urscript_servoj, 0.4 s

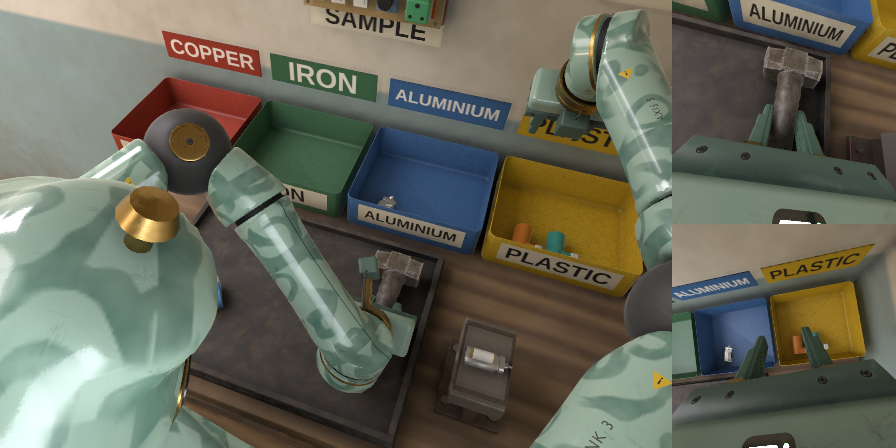R joints 120 25 -101 54 -109 82 -3, 737 -218 252, 50 7 -86, 16 -99 1, 48. L joints 115 -15 -122 101 -152 97 104, 479 -77 36, 73 8 -68, 11 -99 0, 30. Torso joints 264. Base. Camera 86 -189 711, 58 29 -76, 45 -89 0
servoj([2.0948, 0.4277, -1.7649, 0.9409, -1.8959, 1.4323, -0.0542]) # right
rq_move(143) # right
servoj([2.0088, -0.2703, -2.1366, 1.7644, -2.6588, 1.6857, 1.8197]) # left
rq_move(186) # left
set_torso([0.264])
set_base([0.000, 0.000, 0.0000])

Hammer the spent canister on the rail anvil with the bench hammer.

servoj([2.1025, 0.4297, -1.7650, 0.9439, -1.8959, 1.4373, -0.0553]) # right
servoj([2.0768, -0.0592, -1.9894, 1.9358, -2.6475, 1.5015, 1.7709]) # left
rq_move(254) # left
set_torso([0.262])
